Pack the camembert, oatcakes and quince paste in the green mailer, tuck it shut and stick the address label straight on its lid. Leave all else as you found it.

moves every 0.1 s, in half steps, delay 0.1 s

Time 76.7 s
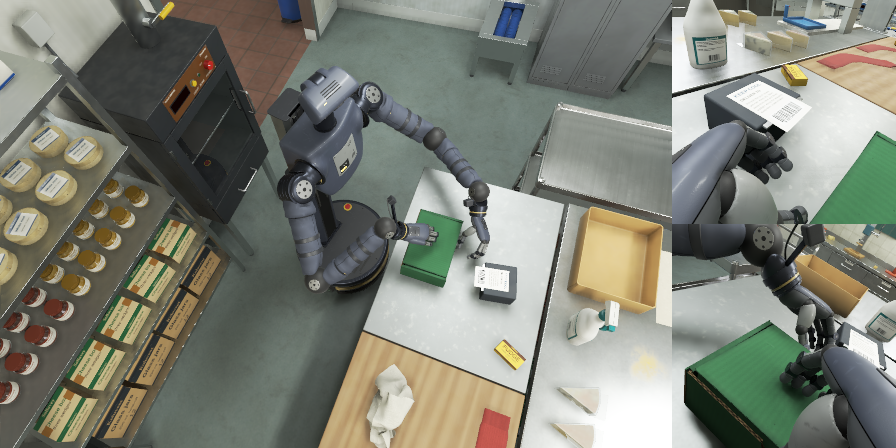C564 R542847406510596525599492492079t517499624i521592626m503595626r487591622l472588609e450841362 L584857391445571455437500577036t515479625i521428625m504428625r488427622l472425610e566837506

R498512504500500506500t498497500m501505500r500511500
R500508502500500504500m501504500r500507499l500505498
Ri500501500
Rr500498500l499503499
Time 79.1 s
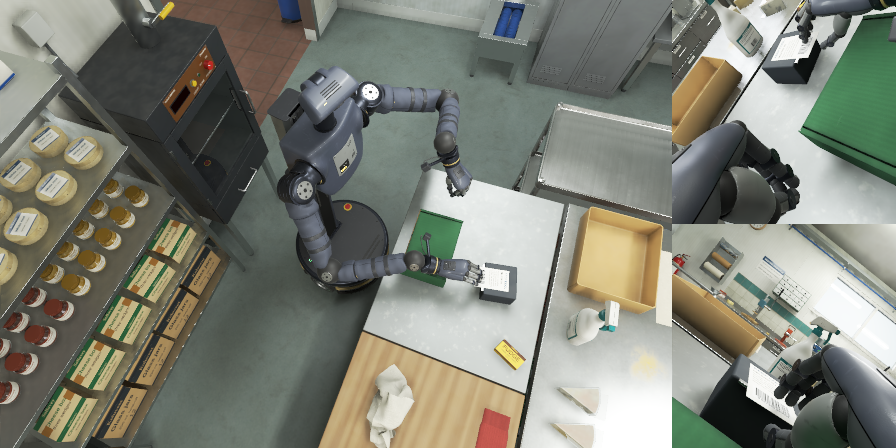C564 R586852367565574485573433484028t515526625i521568626m504568625r488569622l472571609e459851375 L575835441496600506438493578000t515461624i521449626m504449626r487449622l473447610e577813532

Lt501496498i500503498m500501499
Lt501489496i499507497m500503498
Lt501492497i499505498m500502499
Lt501497499i500503499m500501500
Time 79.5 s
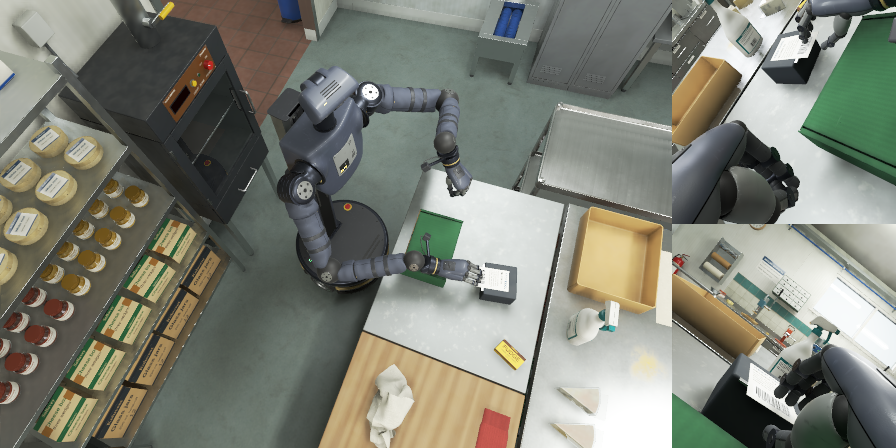C564 R586852367565574485573433484028t515525624i521568626m504568625r488569622l472571609e459851375 L575835441496600506438493578000t515459624i521449626m504450625r487449622l473447610e577813532

Li500503499
L500502500
hold
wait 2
R510502499t500501500i500499500r500499500l501498500
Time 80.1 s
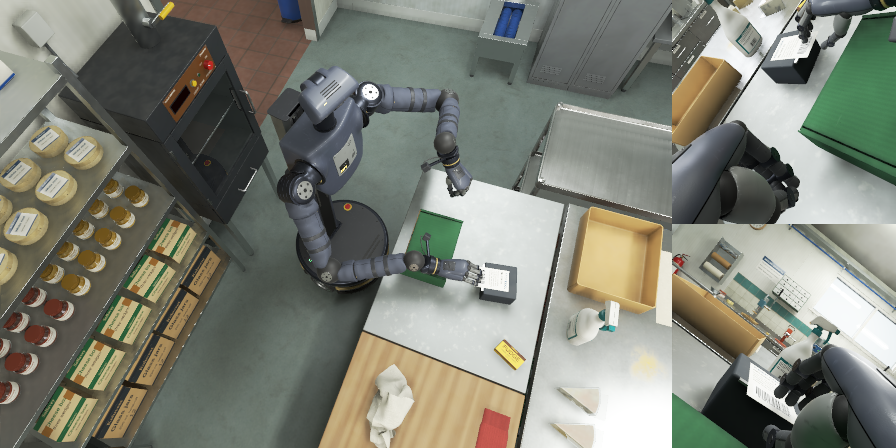C564 R586852367565574485573433484028t515525624i521568626m504568625r488569622l472571609e459851375 L575836441496600506438493578000t515459624i521449626m504451625r487449622l473447610e577813532

R520504497t500504500i500495500m500495500r500495500l501495500
R524506497t500505500i500494500r500495500l500495500
R522506497t500505500m500495500r500495500l500495500
R514504497t500502500m500499500
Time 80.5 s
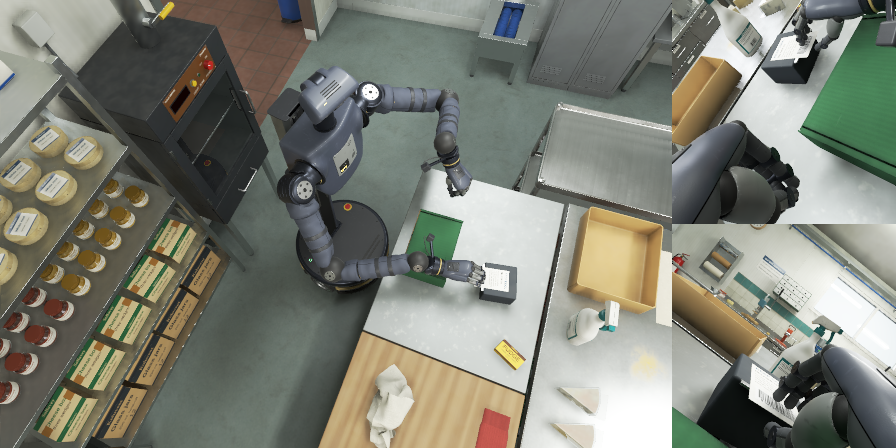C564 R591853366565574485573433484019t515530624i521563626m504563626r488564622l472566609e463850375 L576836441496600506438493578000t515459624i521449626m504451625r487449622l473447610e577813532

Rt500506499i500496499m500498499
Rt500501500i500499500
Rt500504499i500496499m500498499r500493500l500493500
Rt500503500i500496500m500496500r500495500l500495500
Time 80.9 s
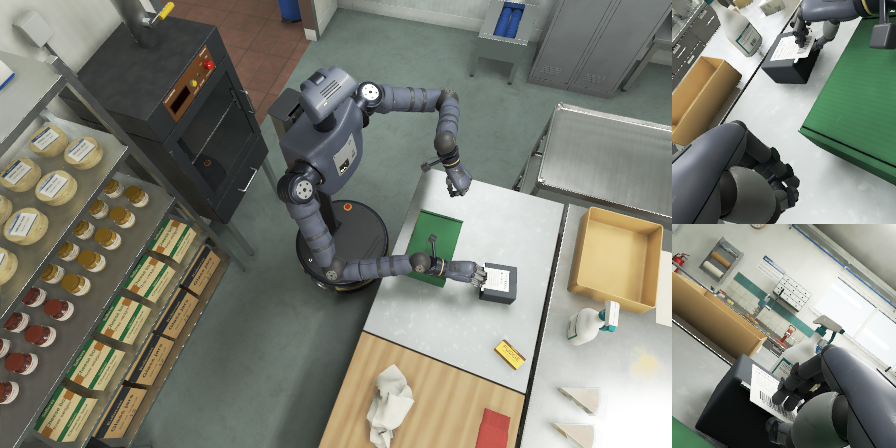C564 R591853366565574485573433484013t515533624i521560625m504561625r488561622l472563609e464850376 L575836441496600506438493578000t515459624i521449626m504451625r487449622l473447610e577813532

Ri500495500r500494500l500495500
Ri500501500m500501500r500494500l500495500
Rt499500500i500499500m499500500r500496500l500496500 Lt500497499
Rt500504499i500497499m500499500 L500500500
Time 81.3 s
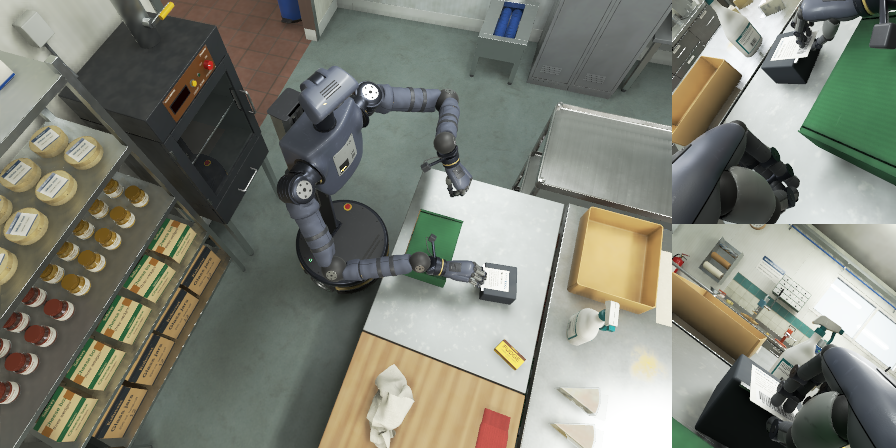C564 R591853366565574485572433484011t515534624i521559625m504560625r488555622l472556609e463850376 L575836441496600506438493578000t515459624i521449626m504451625r487449622l473447610e577813532

Rt501507498i500495499m500498500r500498499
Lt501496499
hold
Ri500496498m500498499r500497499l500499500
